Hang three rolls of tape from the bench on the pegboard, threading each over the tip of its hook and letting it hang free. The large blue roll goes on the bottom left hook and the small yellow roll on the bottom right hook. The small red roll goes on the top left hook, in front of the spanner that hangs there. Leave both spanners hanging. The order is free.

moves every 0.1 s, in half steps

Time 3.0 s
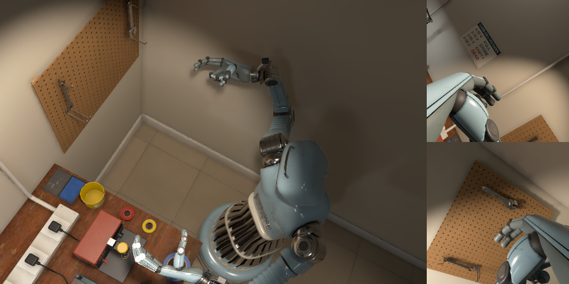C564 R550798455428492431432528568108t516523626i526655627m507655627r490563572l479561563e645858450 L511780299485491598599493515108t516477626i525345627m507345627r489344622l472344603e586853255

Le504498493
hold
hold
hold
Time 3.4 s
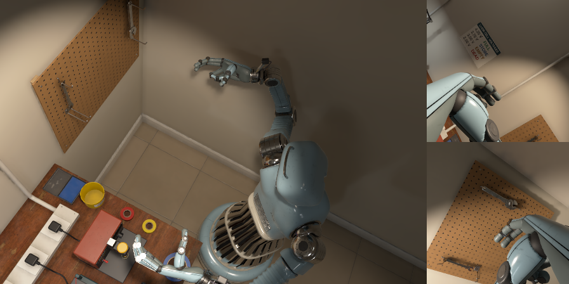C564 R550798455428492431432528568108t516523626i526655627m507655627r490563572l479561563e647857450 L512780299485491598599494514108t516477626i525345627m507345627r489344622l472344603e586852254

E501498
E506482
E515455
E524431
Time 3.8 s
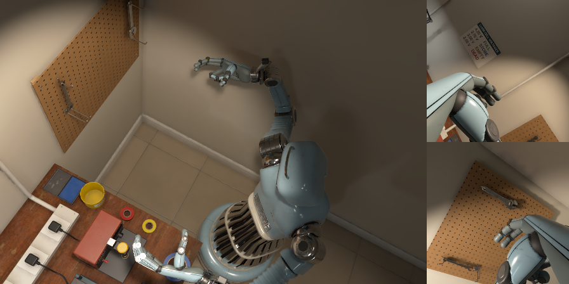C564 R550798455428492431432528568108t516523626i526655627m507655627r490563572l479561563e647857449 L512780299485491598599494514108t516477626i525345627m507345627r489344622l472344603e586852254

E526424
E521440
hold
hold
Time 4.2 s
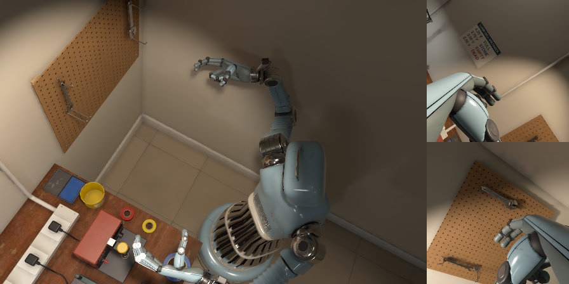C564 R550798455428492431432528568108t516523626i526655627m507655627r490563572l479561563e647857449 L512780299485491598599494514108t516477626i525345627m507345627r489344622l472344603e586852254

hold
hold
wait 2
R498502498t500501500i500499500m500499500
R486510490506492499500t500508502i500488500m500488500
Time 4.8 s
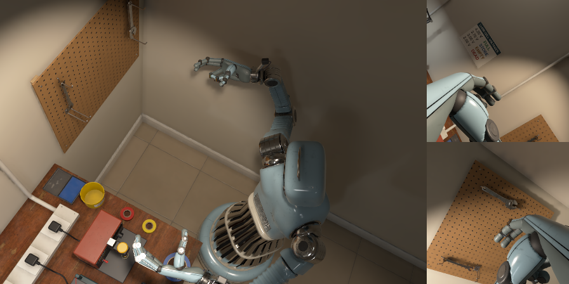C564 R550799455428492431432528568108t516523626i526655627m507655627r490563572l479561563e647857449 L512780299485491598599494514108t516477626i525345627m507345627r489344622l472344603e586852254

R470520479512484498500t500510502
R454532469518478497500t500510500i500488500m500488500
R445540462522474496500t500511499i500488500m500488500
R442542459524472496500t500511500i500488500m500488500
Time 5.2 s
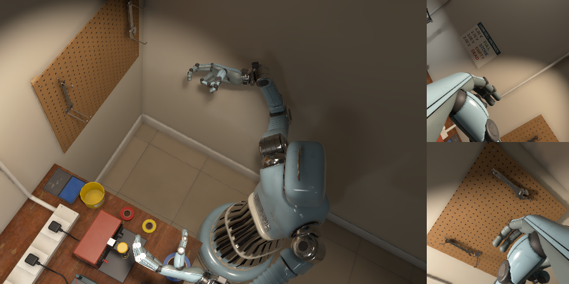C564 R542806448439503420423521560086t516536627i526638627m506639627r490563572l479561563e640860451 L512780299485491598599494515108t516477626i525345627m507345627r489344622l472344603e586852254

R444540457524472498500t500507500i500488500m500488500
R447538450524472500500i500488500m500488500
R449536448522470500500t500504498i500488500m500488500
R452536445523470502500t500508500i500488500m500488500
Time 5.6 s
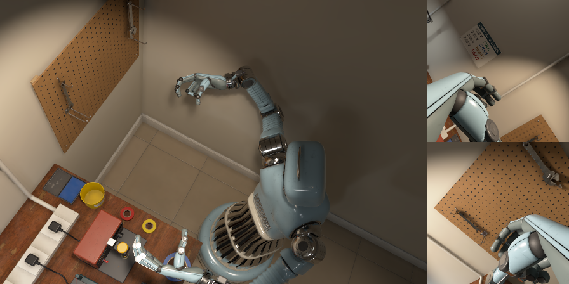C564 R531815437459518411411512544063t516543628i526622627m506623627r490563572l479561563e631862453 L512780299485491598599494515108t516477626i525345627m507345627r489344622l472344603e586852254

R454536445525472504500t500512500i500495500m500495500
R456534440523472506500t500512500i500495500m500495500
R459532438523472506500t500512499
R463530437524472508500t500501500i500499500m500499500
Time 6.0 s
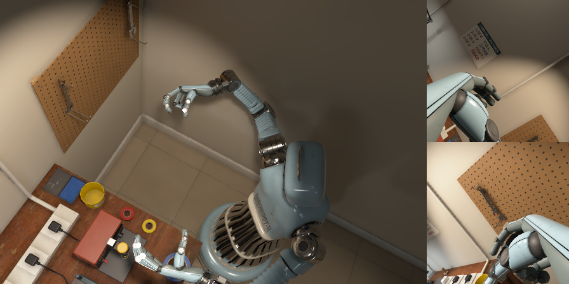C564 R522823424478532408403502524041t516557628i526614627m506615627r490563572l479561563e621863453 L512780299485491598599494515108t516477626i525345627m507345627r489344622l472344603e586852254

R467530437522472509500t500503500i499497499m500496499r500500498l501500498
R469530434522472511500t500505499i500499500m500499500r500500499l501500500
R469528432522470511500t500505499i500500501l501500500
R473526434520470513500t500504499i500501500
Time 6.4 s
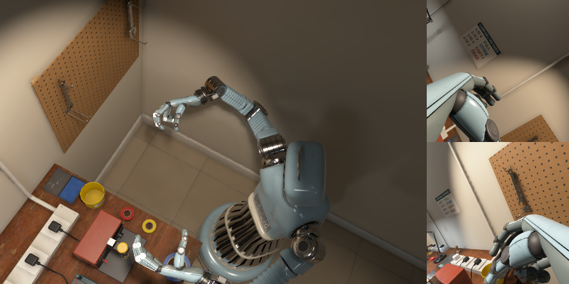C564 R515830410495546412400492502034t516563627i526613627m506613627r491563571l479561562e611864453 L512780299485491598599494515108t516477626i525345627m507345627r489344622l472344603e586852254

R477526433520472513500t500501500i500501500
R481524432519474515500
R483524432519472515500
R484524430519472517500
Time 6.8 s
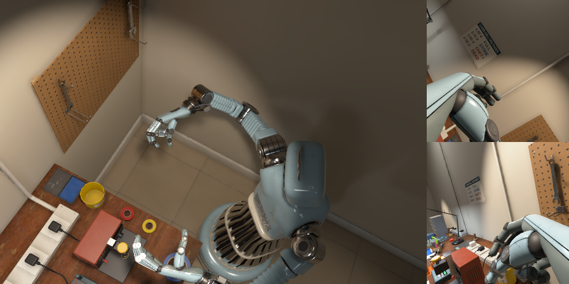C564 R512836397506557418403484482033t516564627i525614627m506613627r491563571l479561562e601864452 L512780299485491598599494515108t516477626i525345627m507345627r489344622l472344603e586852254

R487524431519472517500
R489522431517472517500
R493520432517472517500
R495522432517474519500
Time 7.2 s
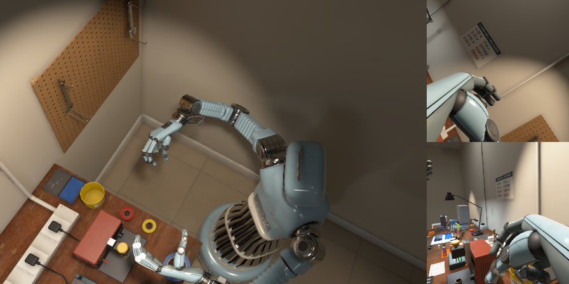C564 R509842381516571431414475455033t516564627i525614627m506613627r491563571l479561562e591864449 L512780299485491598599494515108t516477626i525345627m507345627r489344622l472344603e586852254

R497522432515474520500
R499520433515472520500
R501520435515472520500e455506471
R503520435513472520500e459508470
